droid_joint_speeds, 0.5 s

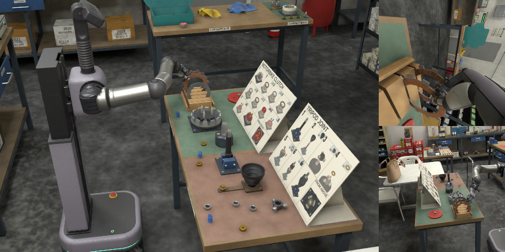R joints 96 5 88 85 -121 -46 -12, 539 229 129, 71 1 -71, -4 100 -2, 0, tips 13 31 105, 20 42 105, 5 43 104, -8 34 49. Torso joints 665. Base. Camera 283 -1896 1123, 10 85 -52, 99 -13 -2

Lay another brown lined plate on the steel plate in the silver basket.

[0.30, -0.05, 0.27, -0.20, 0.47, -0.24, -0.34, 1.00, 0.000, 0.000, 0.000, 0.000, 0.000, 0.000, 0.000, 0.000, 0.000, 0.000, 0.002, -0.003, -0.002, 0.000, 0.000, 0.000]
